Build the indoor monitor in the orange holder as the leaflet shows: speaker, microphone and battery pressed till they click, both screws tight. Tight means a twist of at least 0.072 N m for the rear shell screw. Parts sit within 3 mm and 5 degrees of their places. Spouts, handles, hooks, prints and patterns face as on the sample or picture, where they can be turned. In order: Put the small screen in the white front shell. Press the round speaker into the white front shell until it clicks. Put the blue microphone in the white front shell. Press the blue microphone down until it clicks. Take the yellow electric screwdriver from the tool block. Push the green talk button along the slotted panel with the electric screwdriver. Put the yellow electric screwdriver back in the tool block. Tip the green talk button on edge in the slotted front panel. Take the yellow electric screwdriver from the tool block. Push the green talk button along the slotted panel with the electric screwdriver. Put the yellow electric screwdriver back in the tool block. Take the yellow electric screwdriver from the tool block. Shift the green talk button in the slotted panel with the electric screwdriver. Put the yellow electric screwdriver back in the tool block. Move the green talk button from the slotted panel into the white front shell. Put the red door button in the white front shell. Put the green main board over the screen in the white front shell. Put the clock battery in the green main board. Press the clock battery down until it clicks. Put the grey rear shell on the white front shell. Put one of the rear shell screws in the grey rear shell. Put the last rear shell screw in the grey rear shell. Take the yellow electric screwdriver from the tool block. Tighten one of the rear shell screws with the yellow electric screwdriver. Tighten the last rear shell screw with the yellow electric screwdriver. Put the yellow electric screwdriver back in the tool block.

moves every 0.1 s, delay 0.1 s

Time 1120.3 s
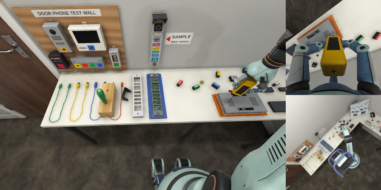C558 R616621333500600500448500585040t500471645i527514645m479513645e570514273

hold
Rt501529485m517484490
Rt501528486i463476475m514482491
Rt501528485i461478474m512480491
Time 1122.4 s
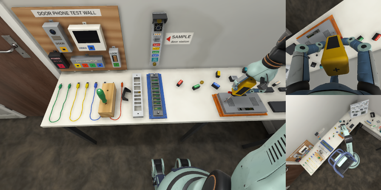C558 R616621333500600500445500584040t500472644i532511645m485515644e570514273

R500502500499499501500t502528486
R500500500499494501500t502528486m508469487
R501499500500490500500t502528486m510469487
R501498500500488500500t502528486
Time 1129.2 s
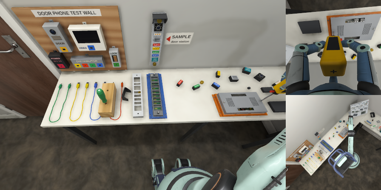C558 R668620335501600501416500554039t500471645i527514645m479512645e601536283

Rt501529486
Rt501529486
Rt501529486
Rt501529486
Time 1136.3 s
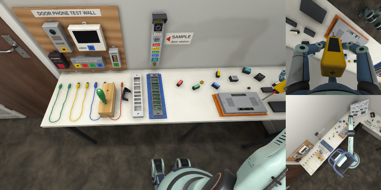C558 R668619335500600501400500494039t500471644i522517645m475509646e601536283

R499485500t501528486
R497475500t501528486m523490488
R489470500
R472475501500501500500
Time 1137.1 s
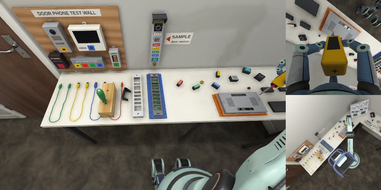C558 R648605337501600501400501497039t500471644i528514645m480512645e584521278

R446500503500502500500
R446499503500502500500
R446499503501502501500
R447499503501502501500
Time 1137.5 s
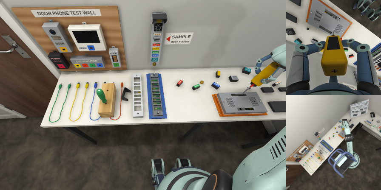C558 R627605338501600501400501500039t500471644i528514645m480512645e574515274

R447499503500502501500
R446499503500502501500
R447500504500502500500
R447500504500502500500
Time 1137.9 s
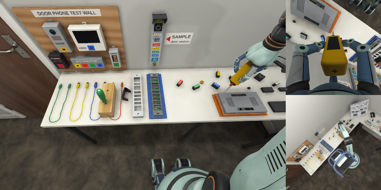C558 R604605340501600502400501503039t500471644i528514645m480512645e563510268

R447499503500502501500t501528487i467472475m519489490
R446499503501503501500
R446499503
R447499503500502501500t501529486
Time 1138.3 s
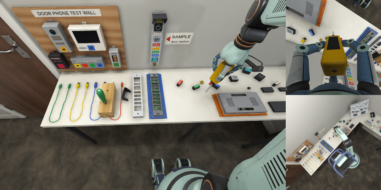C558 R581605341502600502400502506039t500471645i527514645m480511645e556508264

R446499504500502501500t501529485m519490490
R447500503500502501500
R446500503500502501500
R447500503500502501500
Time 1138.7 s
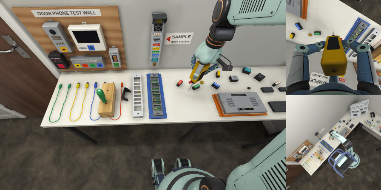C558 R554605343502600502400502510039t500471645i527514645m480511645e550507262

R446500504501502501500
R447499504501502501500
R447499503500502501500t501529486m518490491
R447499503500502501500
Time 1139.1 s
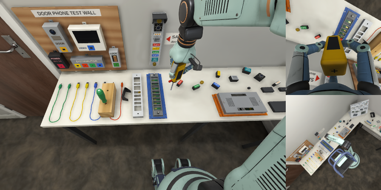C558 R531605345502600503401502513039t500471645i527514645m480511645e546508265

R446500504500502501500t501529486
R447500503500502501500t501529486
R447500503500502501500t501529486
R447499503500502501500t501529486
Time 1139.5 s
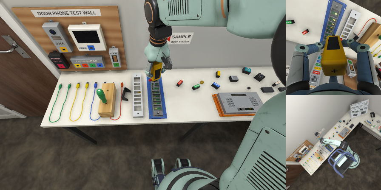C558 R507605346503600503401502516039t500471645i527514645m480511645e538512271

R447499503501502501500t501529486m517490491
R447500503501502501500t501529486
R446500503500502501500t501529486
R447500503500502500500t501529486
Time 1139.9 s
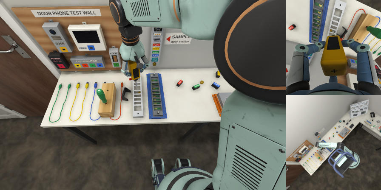C558 R487605348502600504402502519039t500471645i527514645m480511645e531516276

R446500503t501529486
R448499503501502501500t501529486
R451500503t501529486
R456501502500502501500t501529486
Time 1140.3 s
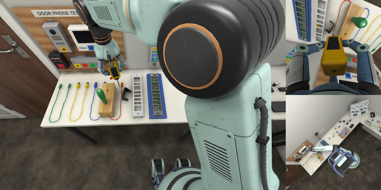C558 R464605349503600504402502522039t500471645i527514645m480511645e518524282

R466503502t501529486m517491491
R479505501t501529486
R491505500t501529486
R498503500t501529486
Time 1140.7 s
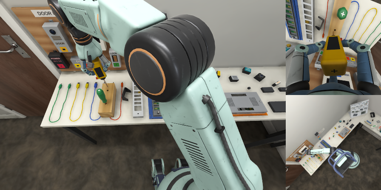C559 R448607350503600504403502524039t500471645i527514645m480511645e507533286

Rt501529486
Rt501529486
R500499500t501529486
Rt501529486
Rt501529486
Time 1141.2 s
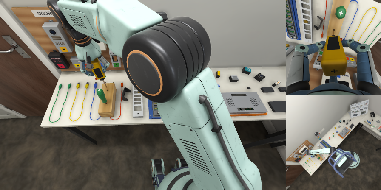C558 R448608350502600504403501524039t500471645i527514645m480511645e507533286

Rt501529486
Rt501529486
R500500500500502500500t501529486
R501501501500507501500t501529486
R502503501499512502500t501529486
R503505501498515502500t501529486
R503506501498516502500t501529486
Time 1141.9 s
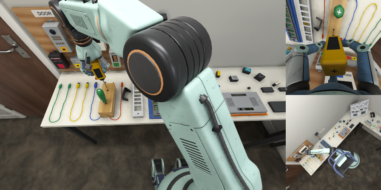C558 R448608351502600504406500533039t500471645i527514645m480511645e508533287

R502507502498515502500t501529486
R501508501498512502500t501529486
R501510500t501529486
R501513500t501529486
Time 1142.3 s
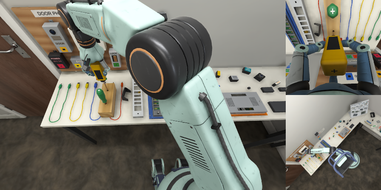C558 R449612351499600500415499553039t500471645i527514645m480511645e508534288

R500518500t501529486
R500522500t501529486
R500525500t501529486
R500524500t501529486
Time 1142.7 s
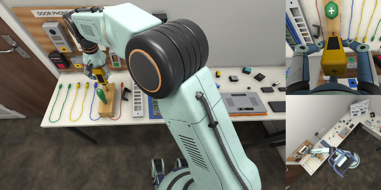C558 R449621351499600500416499554039t500471645i527514645m480511645e507536290

R500518500t501529486m518491491
R500511500t501529486
Rt501529486
Rt501529486
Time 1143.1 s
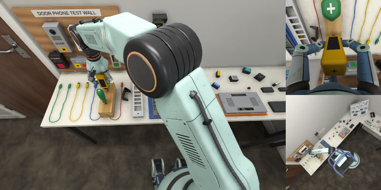C558 R449628351499600500416499554039t500471645i527514645m480512645e506538291

R500499500t501529486
Rt501529486
R500500500t501518493i478481487m511495495
Rt500503499i496496499m502499499
Rt500498500i501501500m499501500
Rt500497500i503501500m497502500
Rt500497500i502501500
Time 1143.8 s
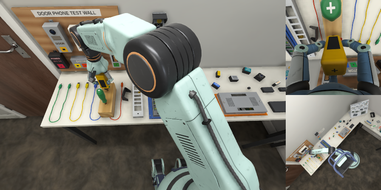C558 R449628351499600500416499554044t500469645i530515646m478512646e506538291

Rm498501500
hold
Rm494504500
R500498500t500499501i500501501m493504501
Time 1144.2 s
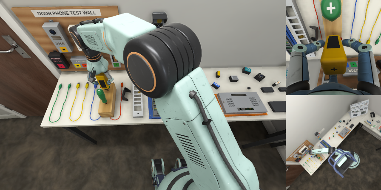C558 R449628351499600500416499554049t500466645i531516646m475514646e506538291

R500493500i500502501
R500486500t500499501
R500475499t500499501i500501500
R500464499500500499500
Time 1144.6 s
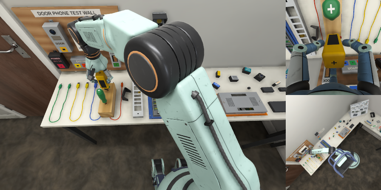C558 R449622351499600500416499553054t500465646i531518647m470517647e507536289

R500454499
R501453493
R501458481
R501467470
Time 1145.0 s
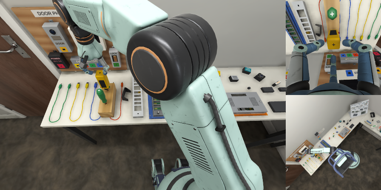C559 R449605349500600501416499554055t500464647i531518647m470518647e509532287

R501479465
R501488468
R501494478
R500497488
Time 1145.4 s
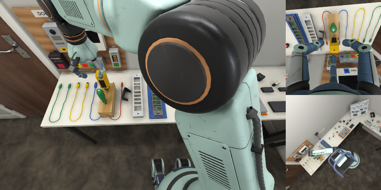C558 R450596334500600501416499554055t500464647i531518647m470518647e514522277

R500499495
hold
hold
hold
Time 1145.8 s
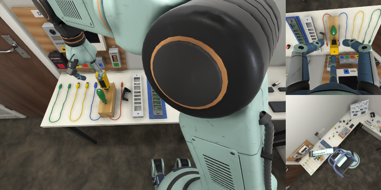C558 R450596333500600501416500553055t500464647i531518647m470518647e515521276

hold
hold
hold
hold
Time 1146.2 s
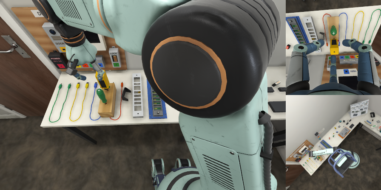C558 R450596333500600500416500554055t500464647i531518647m470518647e515521276

hold
hold
hold
hold
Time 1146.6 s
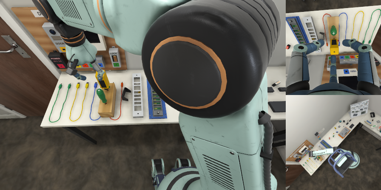C558 R450596333500600500416500554055t500464647i531518647m470518647e515521276

done
